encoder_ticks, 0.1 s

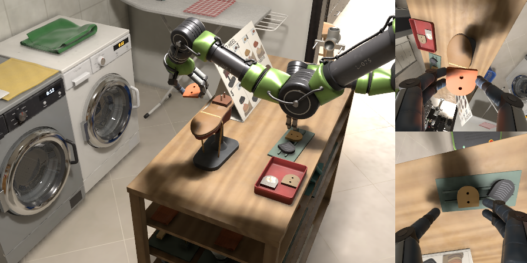R joints -12 3 85 -39 -98 -78, 470 -208 83, -1 0 -100, 5 100 0, 78, tips 0 -48 145, 12 47 147, -12 47 147. L joints 1 37 74 13 -80 -164, 710 157 322, -14 -37 -92, 97 11 -20, 50, tips 0 34 146, 12 -33 146, -12 -33 146. Torso joints 845. Base. Camera 70 1201 1019, 42 -71 -57, -86 -51 -1
1911,2084,3018,1606,931,1163,78,0,-48,145,12,47,147,-12,47,147,2059,2472,2894,2196,1138,181,50,0,34,146,12,-33,146,-12,-33,146,845,0,0,2048

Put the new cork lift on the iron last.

1905,2088,3004,1608,934,1175,73,0,-43,145,12,43,147,-12,43,147,2059,2472,2894,2196,1138,181,35,0,23,144,12,-24,145,-12,-24,145,845,0,0,2048
